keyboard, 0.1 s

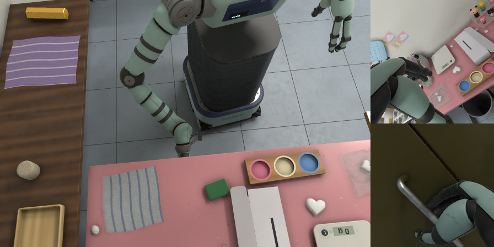R -35 1227 261, 4 91 -42, 9 -42 -90, 31, tips 13 17 105, 18 61 105, 3 60 105. L 286 538 436, 0 100 0, -25 0 97, 81, tips 13 10 103, 18 -89 104, 3 -90 105. Base. Camera 1364, -4 93 38, 100 4 0

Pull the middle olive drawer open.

R> f1
